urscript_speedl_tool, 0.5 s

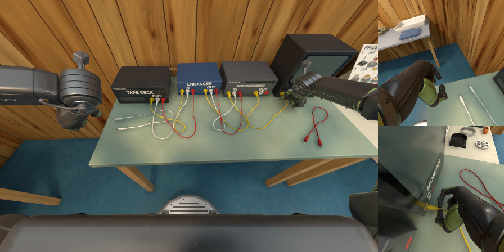R 515 491 532, -20 84 50, 96 26 -5, 0, tips 18 35 107, 25 52 107, 7 45 63, -10 43 56, -22 41 51. L -339 346 292, -7 91 40, 98 0 19, 7, tips 17 -31 106, 18 -63 108, 6 -44 74, -10 -40 66, -22 -39 60. Base. Head 0 54. Camera 1327, 0 81 59, 100 0 0

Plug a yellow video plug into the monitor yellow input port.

speedl(in_tool([0.002, -0.006, 0.006, 0.00, 0.00, 0.00]), a=5) # right
rq_move(255) # right
set_thumb([0.000, 0.000, 0.000]) # right
set_index([-0.002, 0.002, 0.001]) # right
set_middle([0.000, 0.000, 0.000]) # right
set_ring([0.000, 0.000, 0.000]) # right
set_little([0.000, 0.000, 0.000]) # right
speedl(in_tool([0.002, -0.002, 0.003, 0.00, 0.00, 0.00]), a=5) # left
rq_move(237) # left
set_thumb([0.000, 0.000, 0.000]) # left
set_index([0.000, 0.000, 0.000]) # left
set_middle([0.000, 0.000, 0.000]) # left
set_ring([0.000, 0.000, 0.000]) # left
set_little([0.000, 0.000, 0.000]) # left
set_base([0.001, 0.000, 0.007])
set_head([0.00, 0.00])
